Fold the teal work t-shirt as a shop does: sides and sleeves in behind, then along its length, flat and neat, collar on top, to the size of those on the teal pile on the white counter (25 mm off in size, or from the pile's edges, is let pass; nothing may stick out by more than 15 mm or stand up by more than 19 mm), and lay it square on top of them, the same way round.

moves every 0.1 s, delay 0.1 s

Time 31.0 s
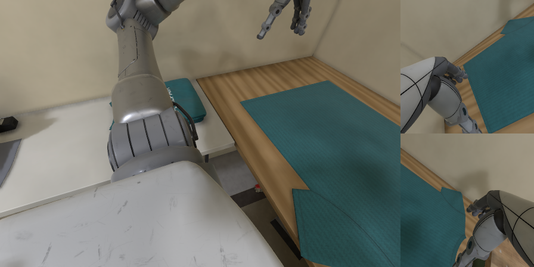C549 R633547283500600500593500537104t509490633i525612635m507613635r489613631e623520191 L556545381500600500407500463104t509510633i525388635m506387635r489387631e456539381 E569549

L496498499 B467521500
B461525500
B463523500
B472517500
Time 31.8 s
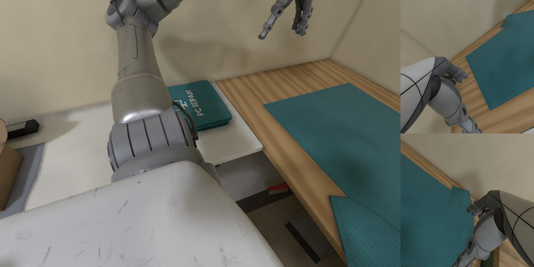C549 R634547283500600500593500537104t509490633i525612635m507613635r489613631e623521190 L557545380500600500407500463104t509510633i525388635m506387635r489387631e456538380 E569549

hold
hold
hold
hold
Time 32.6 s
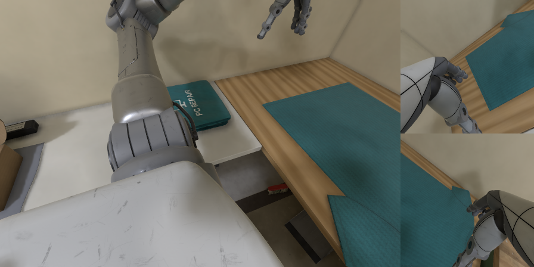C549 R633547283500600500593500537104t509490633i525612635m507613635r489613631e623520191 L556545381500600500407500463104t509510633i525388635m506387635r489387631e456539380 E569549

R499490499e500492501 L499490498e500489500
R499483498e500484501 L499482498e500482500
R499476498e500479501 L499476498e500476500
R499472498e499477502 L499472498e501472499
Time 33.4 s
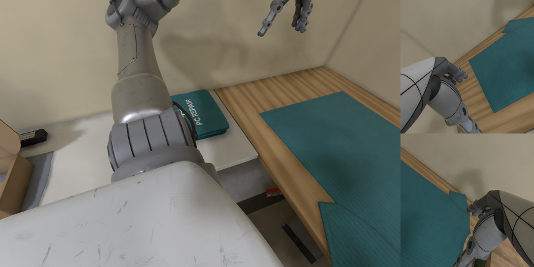C549 R633545283500600500593500537104t509490633i525612635m507613635r489613631e623519191 L556543381500600500407500463104t509510633i525388635m506387635r489387631e456538380 E569549

R499479498e500481501 L499479498e500478500
R499479498e500481502 L499479498e500478500
R499479498e500481502 L499479498e500478500
R499480499e500481502 L499479499e500479500
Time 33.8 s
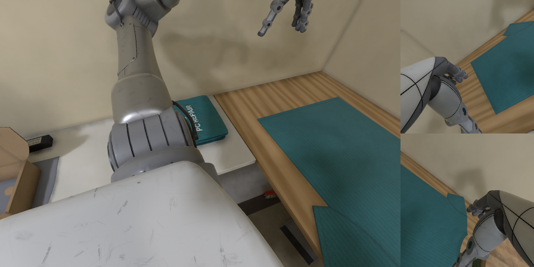C549 R633545283500600500593500537104t509490633i525612635m507613635r489613631e623519191 L556543381500600500407500463104t509510633i525388635m506387635r489387631e456538380 E569549

R499483499e501483501 L499482499e500481500
R499489498e502488501 L499489498e500487501
R499496498
hold
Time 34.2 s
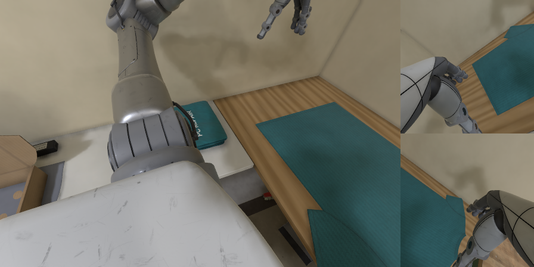C549 R633548283500600500593500537104t509490633i525612635m507613635r489613631e623521191 L556546381500600500407500463104t509510633i525388635m506387635r489387631e456540381 E569549

hold
hold
hold
E494500
E472500
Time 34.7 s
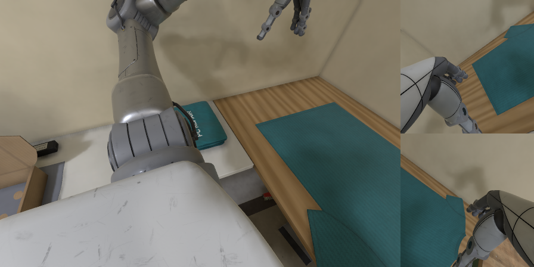C549 R633548284500600500593500537104t509490633i525612635m507613635r489613631e623521191 L555545381500600500407500463104t509510633i525388635m506387635r489387631e455540380 E568549

E439500
E406500
E384500
E378500
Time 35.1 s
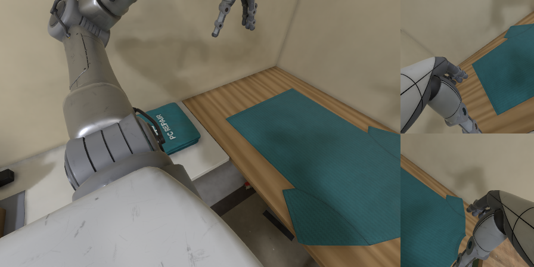C549 R615548316500600500580500560104t509490633i525612635m507613635r489613631e630521224 L515545390500600500420500440104t509510633i525388635m506387635r489387631e418540363 E553549

E391500
E420500
hold
hold
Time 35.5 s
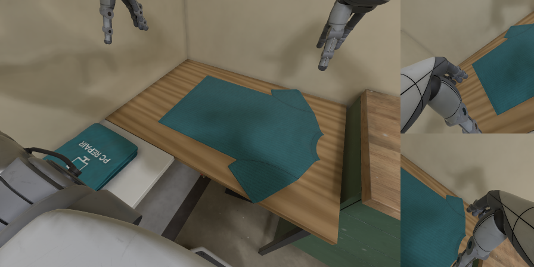C549 R567548358500600500545500589104t509490633i525612635m507613635r489613631e621521282 L444545379500600500455500411104t509510633i525388635m506387635r489387631e369540313 E527549

hold
hold
hold
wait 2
R498507494500501500500t500503501i500497501m500497500r500497500 L501507500t500497501i500503501m500503500r500503500
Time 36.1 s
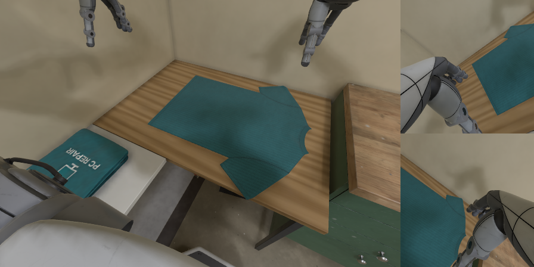C549 R564547360500600500543500590104t509490633i525612635m507613635r489613631e619521285 L441545378500600500457500410104t509510633i525388635m506387635r489387631e368540310 E526549

R494514490500503500500t501506501i500494501m500493500r500493500 L501515502t501494501i500507501m500507500r500507500
R492519488500504500500t501509500i500491500m500490500r500491500 L502521503t501491500i500509500m500510500r500510500
R491521487500504500500t502510500i500490500m500490500r500490500 L502523503t502490500i500510499m500510500r500510500
R491523486500505500500t502509500i500491499m500490500r500490500e498500501 L502525504t502491499i500509499m500510500r500510500
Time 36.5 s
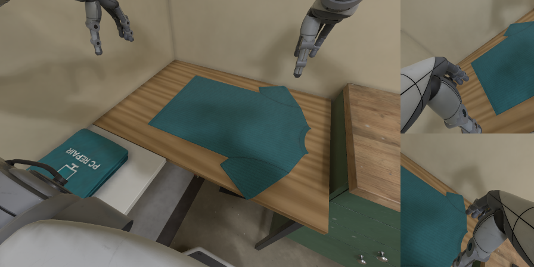C549 R561554356500600500547500588089t510498634i525603636m506604635r489605631e620523285 L441553380500600500457500410089t510502634i525397636m506396635r489395631e367543310 E526549

R491525485500505500500t502510500i500491500m500490500r500489500e498497500 L502527504t502491500i500510500m500511500r500510500
R491526484500506500500t502510500i500490500m500489500r500489500 L503528504t502490500i500510500m500511500r500511500
R490528483500506500500t502510500i500490500m500489500r500489500e496504505 L503530505500501500500t502489500i500510500m500511500r500511500
R490531483500506500500t502510500i500489500m500489500r500489500e495501505 L503533506t502489500i500510500m500511500r500511500
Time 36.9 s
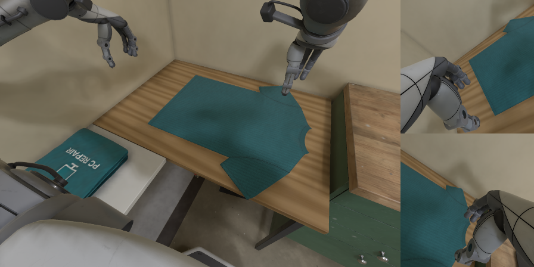C549 R556567349500600500555500584061t512512634i525589636m506589635r489589631e619523286 L442566383500600499457499410061t512488634i525411635m506411635r489411631e366550310 E526549

R489532483500506500500t502510500i500489500m500489500r500489500e493503507 L503534506t502489500i500511500m500511500r500511500
R489534483500507500500t502509500i500489500m500489500r500489500e491501508 L503535506t501491500i500511500m500511500r500511500
R489535483499507500500t501509500i500495500m500495500r500495500e491502509 L503536506t501491500i500505500m500505500r500505500
R490535483499507500500t500502500i500495500m500495500r500496500e490511512 L503536506501501500500t500498500i500504500m500504500r500504500
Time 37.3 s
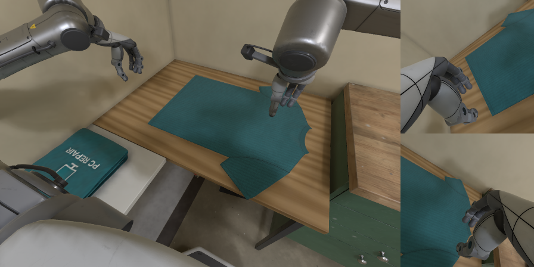C549 R552580343500600501562499578039t514522634i525577636m506577635r489577631e616523288 L443580386500600499456499410038t514477634i525423635m506423635r489423631e366554309 E526549

R490536482500507500500t500503500e489509512 L503537506t500498500i500503500r500502500
R491538482500507500500t500502500m500499500e486506512 L503538507t500499500i500502500
R491537483500507500500t501516497i499491498m500496499e485510513 L503537507t501484496i499508498m500505498
R491536484500507500500t500501500i500499500m500499500e482509514 L503537507t500499500i500501500m500501500
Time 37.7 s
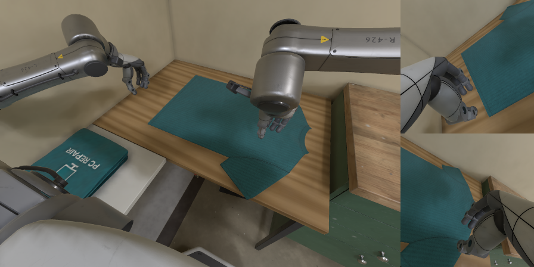C549 R548596336500600500570499571031t515526634i525574636m506574635r489575631e611526293 L444597389500600499456499410031t515474634i525426635m506426635r489425631e366562309 E526549

R492536484500507500500t500498500i500502500m500501500e484508513 L503536507t500495499i500503499m500502499
R493535484500506500500m500502501 L503535506t499506502i501496501m500498501
R493535485500506500500t500498501m500501500 L503534506
R494533486500506500500e482514512 L503532505501501500500t499504501
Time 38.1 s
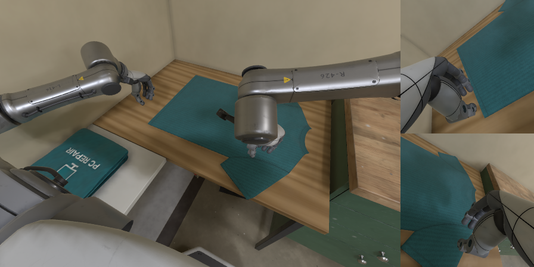C549 R544614329500600501578499563030t515527634i525574635m506574636r489575631e603534300 L446615393500600499456499410028t515471634i525427635m506427635r489425631e369574311 E526549

R494532487500506500500e482511511 L503531505
R495530488500505500500e486517509 L502530505
R496529489499505500500 L502528505
R497526490499504500500 L502525504
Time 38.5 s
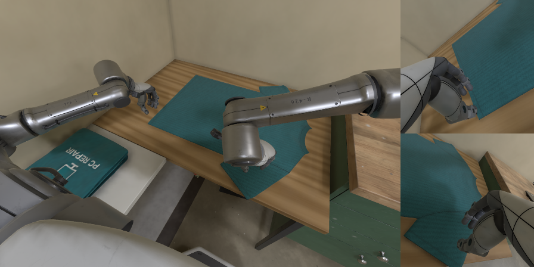C549 R542628324501600500582499557030t515528634i525574635m506574635r489575631e597541304 L447629396500600500455500411030t515472634i525426635m506427635r489425631e373584311 E526549

R497525490500504501500 L503523504
R497522492501504500500 L502521504
R497519493500503500500 L502517503
R498511495 L501510501
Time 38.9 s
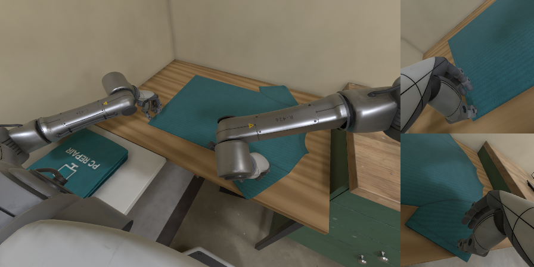C549 R540637322500600500585499552030t515528634i525574635m506574635r489575631e594548305 L447637398500600500455500411030t515472634i525426635m506427635r489425631e374589311 E526549

hold
hold
hold
hold
hold
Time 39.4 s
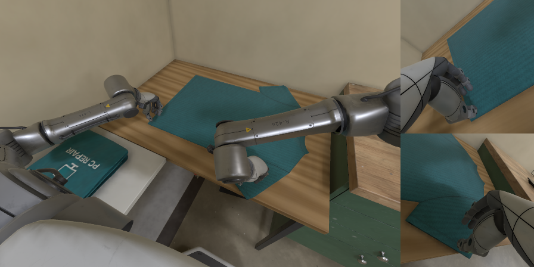C549 R540639321500600500585500552030t515528634i525574635m506574635r489575631e593550306 L448639398500600500455500411030t515472634i525426635m506427635r489425631e375591311 E526549

R501498499 L500498498
L500497497
hold
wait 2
R500502499 L500502500
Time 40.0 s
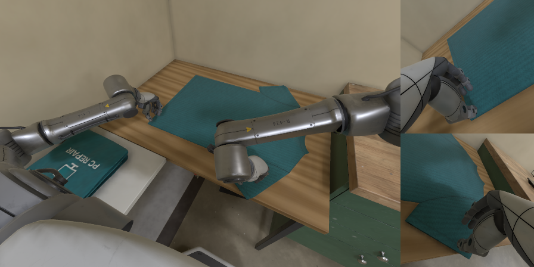C549 R540639321500600500585500552030t515528634i525574635m506574635r489575631e593550306 L447639398500600500455500411030t515472634i525426635m506427635r489425631e375591310 E526549

R500506499501500499500 L499505500
R500508499 L499508499501500500500
R500509499 L499509499
R500510498501500499500 L499509499502500499500
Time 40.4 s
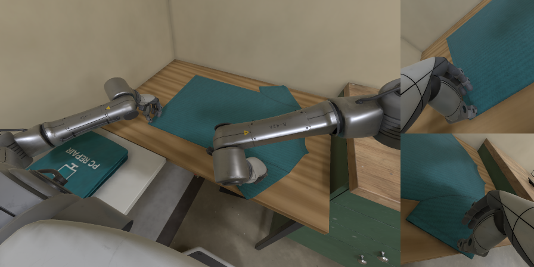C549 R540642321501600501585499552030t515528634i525574635m506574635r489575631e592552306 L447642398500600501455501411030t515472634i525426635m506427635r489425631e376592310 E526549

R501510498 L499509499
R500509499 L498508499
R500507499 L499506500501500500500
R501503499501500499500 L500503500
